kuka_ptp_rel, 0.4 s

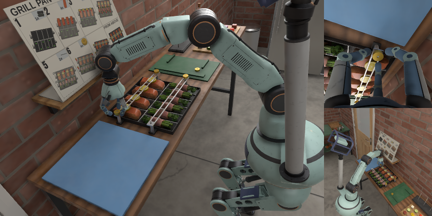R joints -17 29 70 -6 65 35, 572 163 71, 10 -1 -100, 96 -27 10, 40, tips 0 -27 147, 25 13 146, -24 14 147. Torso joints 147. Base. Camera 48 810 692, 34 -71 -62, -93 -36 -10

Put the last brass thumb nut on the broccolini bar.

PTP_REL {A1 3.09, A2 -6.51, A3 6.19, A4 1.33, A5 -0.97, A6 -10.96}
